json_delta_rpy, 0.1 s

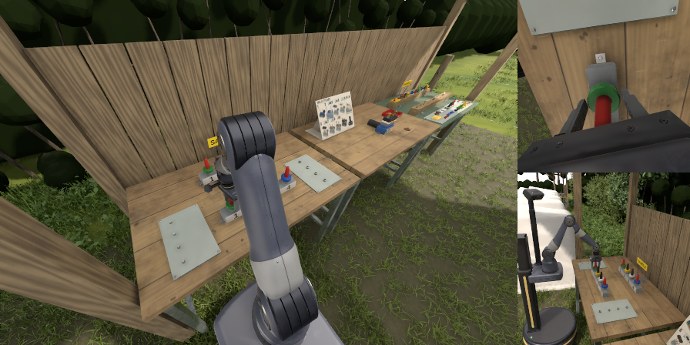R 497 -61 941, -1 0 -100, 98 18 -1, 63. Base. Camera 11 108 1579, 62 -41 -67, -55 -84 0

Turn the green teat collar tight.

{"arm": {"position": {"x": 0.3, "y": -0.3, "z": 0.3}, "rotation": {"roll": 0.0, "pitch": 0.0, "yaw": -7.0}, "grip": 0.43}}
